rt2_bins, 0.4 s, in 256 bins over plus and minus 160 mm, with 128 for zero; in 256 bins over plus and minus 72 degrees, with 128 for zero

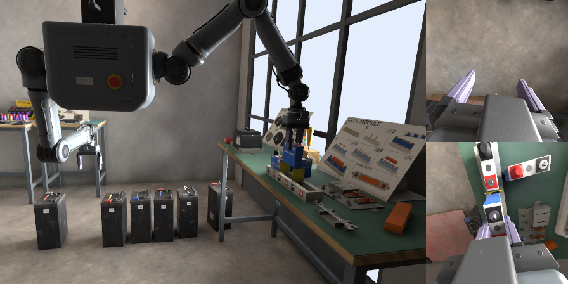R 16 -707 982, 0 0 -100, 14 -99 0, 32. L 455 259 751, 0 0 -100, 0 -100 0, 94. Base. Camera -952 -314 1175, 98 -7 -19, -7 -100 3

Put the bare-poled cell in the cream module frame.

0 129 128 92 128 128 128 255 128 128 128 128 128 128 0 128 128 128
